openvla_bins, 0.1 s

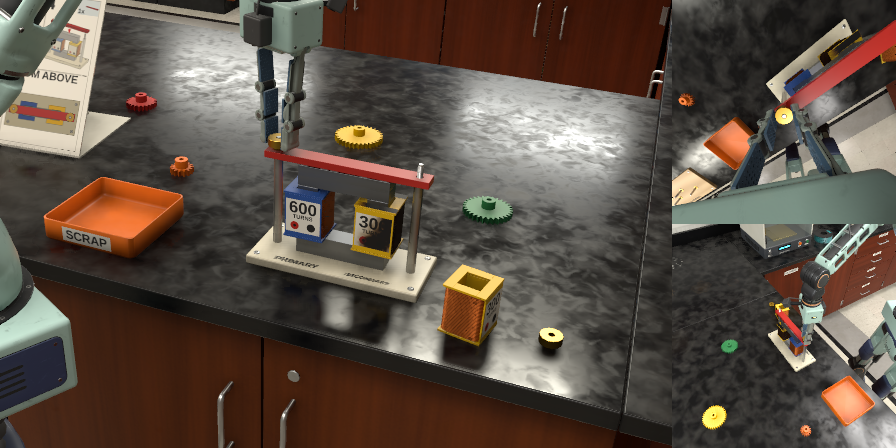R -76 -127 1177, -4 87 49, 73 36 -58, 27. Base. Camera 649, 5 -87 -48

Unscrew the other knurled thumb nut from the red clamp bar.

128 128 128 128 128 128 78 128 128 128
